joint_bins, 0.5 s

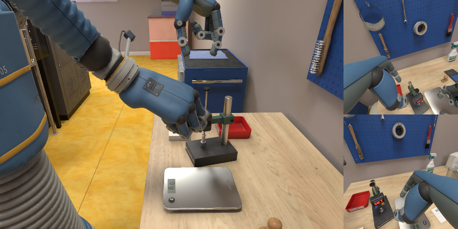R joints 133 23 25 116 36 36 -12, 754 -179 203, 29 45 -84, 85 -52 1, 34, tips 27 33 199, 27 116 200, 11 70 120, -19 65 106. L joints 147 -11 12 86 12 -18 16, 810 2 378, 2 -31 -95, -100 -6 0, 39, tips 26 -30 198, 27 -119 200, 11 -70 119, -18 -65 106. Torso joints 381. Camera 712 -758 528, 0 89 -46, 100 -1 -1

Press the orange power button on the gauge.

129 129 128 129 128 128 128 55 128 128 128 128 128 128 128 128 128 128 128 128 128 128 128 128 128 128 128 64 128 128 128 128 128 128 128 128 128 128 128 128 128
